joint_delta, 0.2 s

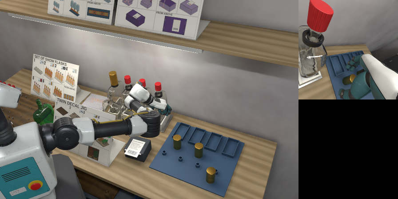R joints -20 75 93 37 -83 113, 303 -671 200, 0 0 -100, -19 -98 0, 57, tips 15 10 124, 23 82 125, 7 83 125, -10 40 66, -21 39 60. Torso joints 450. Base. Camera -814 -246 1328, 72 -24 -65, -38 -92 -8

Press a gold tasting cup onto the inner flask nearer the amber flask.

R447498456519528571501t500499500m500500500r500500499l500500500 B500500500
